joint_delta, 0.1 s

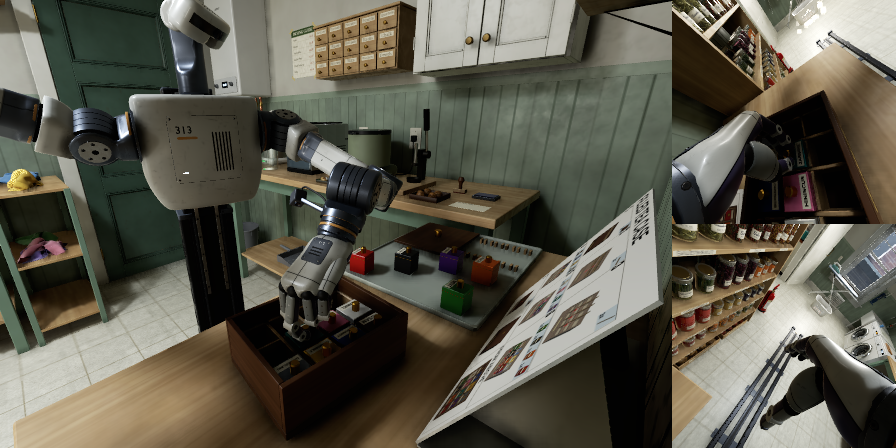R joints 146 65 -117 115 -97 114 -78, 444 -392 355, 0 0 -100, 42 -91 0, 96, tips 15 -12 123, 21 106 124, 4 106 125, -13 107 122, -28 104 102. L joints 62 26 -59 84 75 -67 -19, 604 31 81, 0 -3 -100, -41 91 -3, 6, tips 14 -35 124, 24 -55 126, 6 -57 125, -10 -42 59, -22 -40 54. Torso joints 661. Base. Camera 970 -127 376, -82 48 -32, 51 86 -1

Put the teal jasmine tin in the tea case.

L503500501501501497502503t500502500i500498500m500498500r500500500l500500500 B500500500
